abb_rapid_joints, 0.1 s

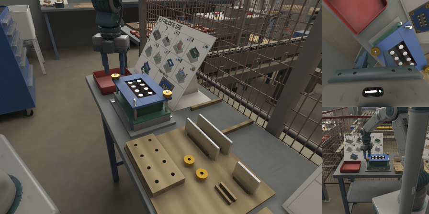R joints -12 22 4 102 -2 56 162, 531 130 136, 0 0 -100, 57 -82 0, 46. Torso joints 504. Base. Camera 143 -404 427, 64 51 -57, 64 -76 3
MoveAbsJ [-11.9,22.2,4.2,102.0,-1.7,56.0,162.2], vmax, fine, tool0;
g_MoveTo 45.9;
Set_torso [504.2];
Set_base [0.0,0.0,0.0];

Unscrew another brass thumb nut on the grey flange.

MoveAbsJ [-11.9,23.4,4.2,102.9,-1.5,53.9,162.0], vmax, fine, tool0;
Set_base [0.1,0.0,0.0];
